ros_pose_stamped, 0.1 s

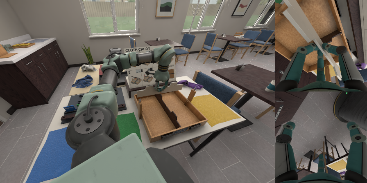R 335 -406 241, 0 0 -100, 0 100 0, 142, tips 0 -82 147, 71 41 147, -71 41 147. L 454 414 148, 0 0 -100, 27 96 0, 1, tips 0 11 147, 6 -5 145, -5 -5 146. Base. Head 58 40. Camera 70 72 547, 40 65 -64, 85 -53 0
right_pose: {position: {x: 0.3348, y: -0.4063, z: 0.2411}, orientation: {x: 0.000, y: -1.000, z: -0.001, w: 0.001}}
right_gripper: {position: 0.1421}
right_thumb: {thumb_x: 0.0000, thumb_y: -0.0818, thumb_z: 0.1467}
right_index: {index_x: 0.0707, index_y: 0.0408, index_z: 0.1467}
right_middle: {middle_x: -0.0707, middle_y: 0.0408, middle_z: 0.1467}
left_pose: {position: {x: 0.4538, y: 0.4142, z: 0.1483}, orientation: {x: -0.136, y: -0.991, z: 0.000, w: 0.001}}
left_gripper: {position: 0.0014}
left_thumb: {thumb_x: 0.0000, thumb_y: 0.0111, thumb_z: 0.1465}
left_index: {index_x: 0.0062, index_y: -0.0053, index_z: 0.1446}
left_middle: {middle_x: -0.0045, middle_y: -0.0052, middle_z: 0.1456}
base: {forward: 0.0000, left: 0.0000, turn_left: 0.000}
head: {pan: 1.012, tilt: 0.699}

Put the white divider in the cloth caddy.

right_pose: {position: {x: 0.3349, y: -0.4062, z: 0.2412}, orientation: {x: 0.000, y: -1.000, z: -0.001, w: 0.001}}
left_pose: {position: {x: 0.4547, y: 0.3927, z: 0.1449}, orientation: {x: -0.136, y: -0.991, z: 0.001, w: 0.000}}
left_gripper: {position: 0.0116}
left_thumb: {thumb_x: 0.0000, thumb_y: -0.0084, thumb_z: 0.1353}
left_index: {index_x: -0.0128, index_y: 0.0070, index_z: 0.1300}
left_middle: {middle_x: 0.0158, middle_y: 0.0093, middle_z: 0.1289}
base: {forward: 0.0000, left: -0.0002, turn_left: 0.000}
